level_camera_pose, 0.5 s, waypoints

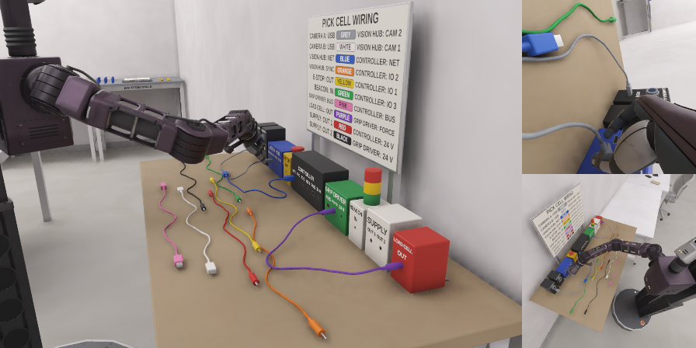R -4 372 1335, 56 81 16, -28 0 96, 11, tips 13 23 105, 13 57 105, 6 37 58, -9 35 52, -18 33 49. Base. Camera 417, -1 30 95, 100 2 0
R499593584556581516472500596011t500500500i500500500m500500500r500500500l500500500 B500500500

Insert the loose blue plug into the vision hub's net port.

R497589583556581517472500596014t500499500i500501500m500500503r500500502l500500501
